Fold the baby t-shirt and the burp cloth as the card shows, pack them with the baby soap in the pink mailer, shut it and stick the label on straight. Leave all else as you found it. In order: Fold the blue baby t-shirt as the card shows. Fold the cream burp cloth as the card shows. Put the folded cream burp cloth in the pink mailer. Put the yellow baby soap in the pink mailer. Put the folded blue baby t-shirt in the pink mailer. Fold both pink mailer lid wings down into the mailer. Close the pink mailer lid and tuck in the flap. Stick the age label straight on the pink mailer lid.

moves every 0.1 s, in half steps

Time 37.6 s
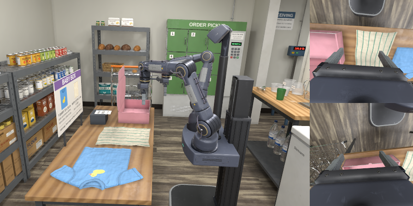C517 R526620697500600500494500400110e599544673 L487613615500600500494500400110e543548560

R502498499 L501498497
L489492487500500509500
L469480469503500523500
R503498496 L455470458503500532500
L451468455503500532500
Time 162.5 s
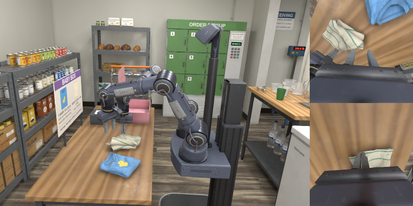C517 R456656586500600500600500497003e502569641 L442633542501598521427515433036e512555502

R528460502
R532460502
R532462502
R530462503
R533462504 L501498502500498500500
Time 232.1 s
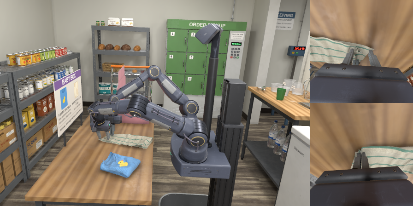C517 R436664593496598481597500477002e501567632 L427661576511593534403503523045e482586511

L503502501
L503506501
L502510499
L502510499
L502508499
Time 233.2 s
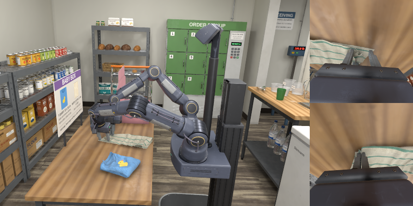C517 R436664593496598481597500477002e501568632 L427664576510593534403502523046e482587511

L506504499
L508504498499500498497
L508504498499500498494
L508504498
L508504498500500500490
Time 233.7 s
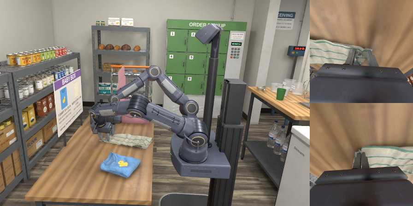C517 R436664593496598481597500477002e501568632 L428664576511593534403503523032e482586510

hold
L506504499499500498497
L508504498
L508504498500500500497
hold
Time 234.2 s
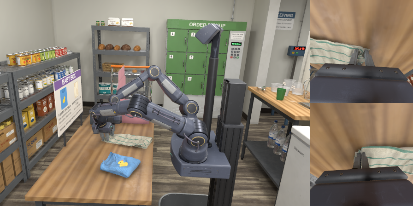C517 R436664593496598481597500477002e501568632 L429664575511593534403503523020e483585510

L506504499500500500497
L508504498
L508504498500500500496
hold
L506504499499500498494
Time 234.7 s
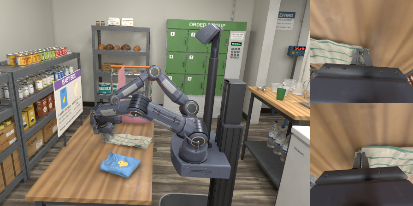C517 R436664593496598481597500477002e501568632 L430664575510593535403502523013e483585509

L510504497499500498494
L512504496
hold
hold
hold
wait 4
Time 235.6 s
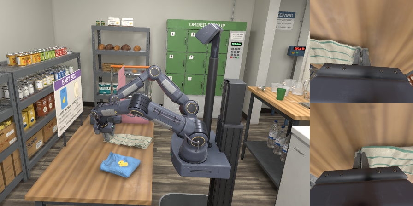C517 R436664593496598481597500477002e501568632 L432664575511593535403503523005e484584508

R498490501 L500492500499500503500
R495480503 L494482501
R493474504 L490476503500500504495
R495472503501500502500 L492474502
R498468501502500504500 L498468501503500505500
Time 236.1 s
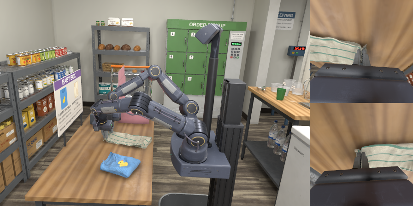C517 R434659594495598481597500477002e502567632 L430659575508593535403500523003e484582509

R504466500503500505500 L506464499503500505500
R508464498501500506500 L510464497501500506500
R510464497501500506500 L510466497502500508500
R516468496502500508500 L514468497502500508500
R522472496503500510500 L521472494502500508500
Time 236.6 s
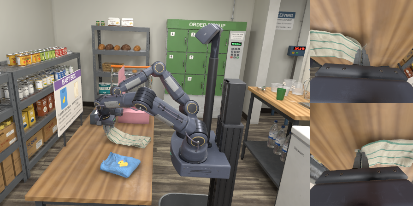C517 R436651593490598483597506477002e508561632 L432651575503593536403494523003e489576506

R526472494503500510500 L526472494503500510500
R526472494502500508500 L526472494503500510500
R526472494502500508500 L526472494502500508500
R524474495502500508500 L526472494502500508500
R528478493503500510500 L530478494503500510500
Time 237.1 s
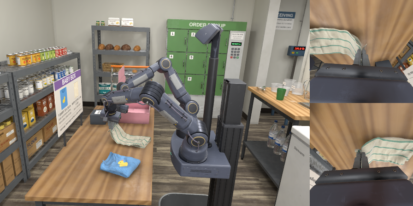C517 R443643591481597485596516477002e517554633 L439643573494592538404485522003e498567501

R534484492503500510500 L534484492503502510500
R536486491503500510500 L534488492503502510500
R535488494502500508500 L534488492502500508500
R537488493502500508500 L536488491502500508500
R534488492503500510500 L536488491502500508500
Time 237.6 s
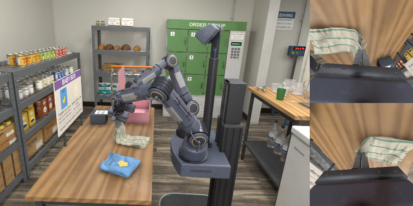C517 R452640589473595486595523478002e527548634 L447640571487591540405477523003e508560496

R532492493504500507500 L532492493502500508500
R532498493504500507500 L530498494502500508500
R531500491502500508500 L530500494502500508500
R532500493502500508500 L532500493502500508500
R530500494502500508500 L532500493502500508500
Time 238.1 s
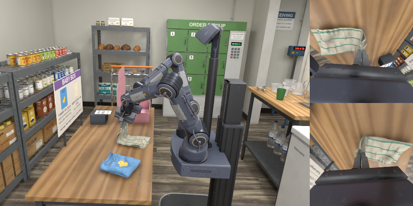C517 R461639587465593489592532478002e535545634 L457640569480589542408469522003e517555493

R528500493501500506500 L528500493502500508500
R518500496 L518500496
hold
hold
R503500501501500502500
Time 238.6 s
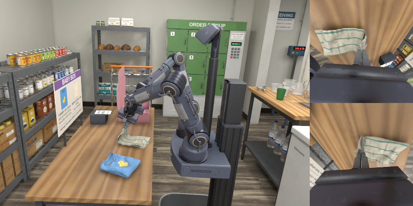C517 R464640586464593489592533478002e538544634 L459640568478588542408466522003e520553492

hold
R508502498 L508500498501500502500
R519508493500502504500 L515508495503500505500
R527512491502500508500e515492486 L522512491502500508500
R530512489502500508500 L524514490502500508500
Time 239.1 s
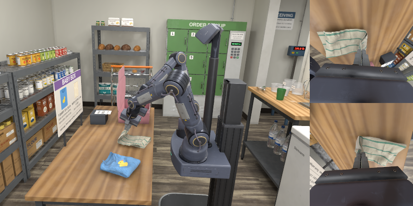C517 R467641585460591490590537478002e540543632 L462641567475587543410463521003e523552491

R530514489501500506500 L523514493501500506500
R530514492501500506500 L523514493501500506500
R528514493501500506500 L523512493501500506500
R529514490502500508500 L522512491501500506500
R529516490504500507500 L522516491502500508500
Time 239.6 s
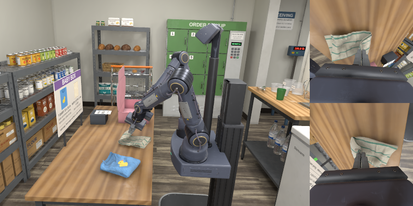C517 R475646582454588491587544479002e544542629 L468646565469584544412457521003e527550491

R526518489503500505500 L521518492502500508500
R522520491501500506500 L520520495502500508500
R522520491502500508500 L519520493502500508500
R524520490502500508500 L519520493502500508500
R522520491502500508500 L519520493502500508500
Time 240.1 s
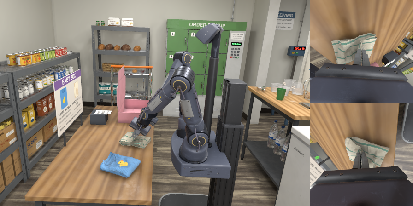C517 R481651580449586493585549480002e546541621 L473651563464581545415451520003e530549493

R519522493502500508500 L517522494502500508500
R515522495502500508500 L513522496502500508500
R513520496502500508500 L512522496501500506500
R513520496501502506500e514506446 L512520496501500506500
R510514497501502506500e512506456 L506514495501500506500
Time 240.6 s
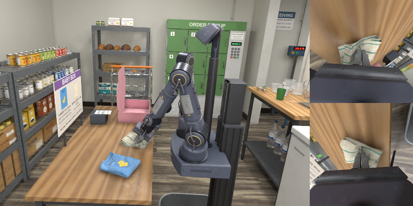C517 R485658578443582494581555480002e549542607 L477658562458578547419445519003e529546503

R506506499e506502481
Re503500496
R501498502500500500500
L503498501
hold
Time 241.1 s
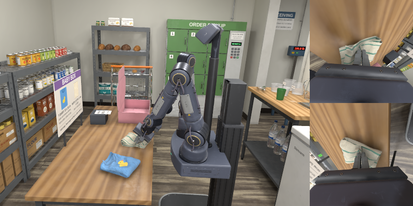C517 R485658578442581494581556481002e550542605 L477658561458578547419444519003e529546505

hold
R504496500499500498510 L503496501499500498510
R506494499498500496519 L504492500500500496518
R506492499498500496500 L506490499500500496500
R504492500500500496528 L505492497498500496529
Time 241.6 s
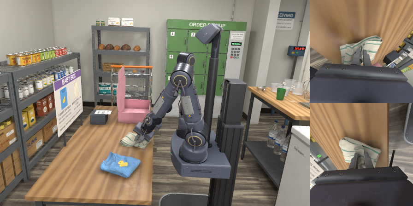C517 R486657578444583494582554480026e550542607 L477657561460579547418447520016e530546501

R504492500500500496500 L504492500498500496500
R506492499497500495500 L504494500500500496500
R511496499497500490500 L511498499497500490500
R514500497497500486500 L514500497496500487500e488520453
R516502496496500484500 L516500496496500484500e486522453
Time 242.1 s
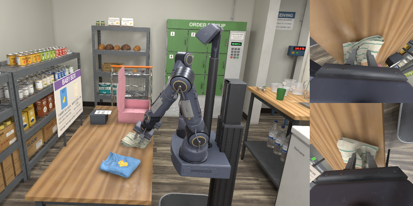C517 R488656577452588492587545479032e547541615 L479656560467583544413455521032e530549493

R516502496495500485500 L516500496496500484500e489520463
R517500498496500484500 L517500498496500484500e489516474
R517500498496500484500 L517500498496500484500e490514480
R516502496495500485500 L519502497496500484500e491510487
R518502496496500487500 L519502497497500486500e492508488
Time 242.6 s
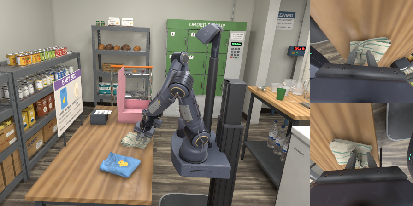C517 R492657576466593489592531477032e542542623 L484657559480589542407469522032e527553486

R519502497497500486500 L517502498496500487500e491508491
R519502497497500486500 L519502497496500487500e492508493
R518502496495500485500 L519502497497500486500e492508493
R518502496495500485500 L518502496497500486500
R518502496497500486500 L519502497497500486500
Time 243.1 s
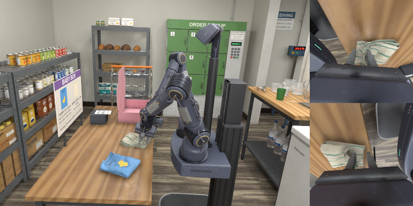C517 R497658575479597485596517477032e539543627 L488658558492592539404483522032e525555484

R519502497497498486500 L519502497496500487500
R520500495496498488500 L518500496496500487500
R518500496496500488500 L519498497496500488500
R519498497497500490500 L519498497497500490500
R519498497497500490500 L519500497497502490500
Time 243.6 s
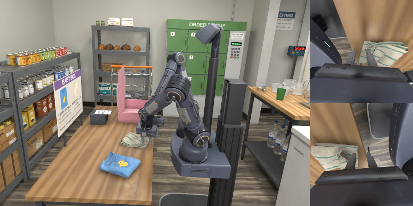C517 R502658574490598483597506477032e537544630 L493658557503593536403494523032e524556483

R519500497497500490500 L518500496497500490500
R518498496497500490500 L516496496497500490500
R513482498 L513482498499500494500
R506466499 L508468498
R504460500 L504460500
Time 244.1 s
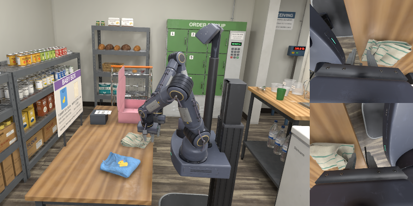C517 R504653574495598482597500477032e538544633 L496653557508593535403500523032e526555482

R499460503500500500506 L498460501500500500506
R475462512497500499500 L476462501496500502500
R448466526496500500512 L453464499492500502512
R435466532 L442466500489500501500
R434464533496500502506 L440464501488500504514
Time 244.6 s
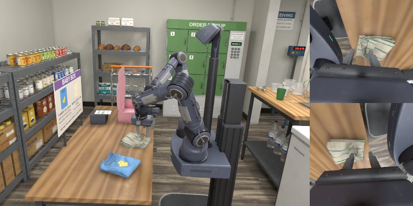C517 R493643579496598479597500477050e541544639 L486643556507595529403501523050e527554484

R438466533495500503500 L442466500488500504500
R442468531 L445466501490500503500
R462478519498500501500 L464480500
L488494499498500501500
hold
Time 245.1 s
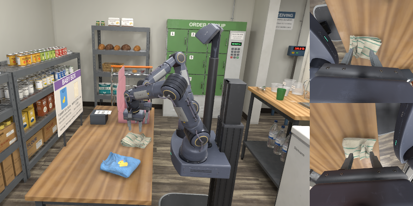C517 R483638584495597477597500477050e540545641 L476638556506597524403501523050e521556486

hold
R488512499500502500497 L493510508500500487489
R476524496498500501495 L480524514501498470478
R469530495 L473532518500498464500
R471528495 L478528518500498464468
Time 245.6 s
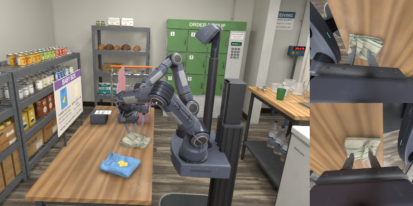C517 R477643583495597476597500477045e535546639 L471643559526593524405521522027e508563488

R473526495498500501497 L479526517501498466500
R471526496498502501495 L478526515501496466488
R471526496 L477528516501498466500
R473528495 L479528517499498467500
R483532497 L492528515497498470500
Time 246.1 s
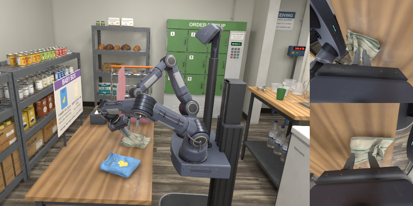C517 R469651582494597475597500476040e525550636 L465651564554580525416550520006e489580496

R498536501 L504526512495500476500
R505538502 L510526511496500478500
R504536503 L512526510495500480500
R502528504 L511520504496500488500
R502518504 L509514500
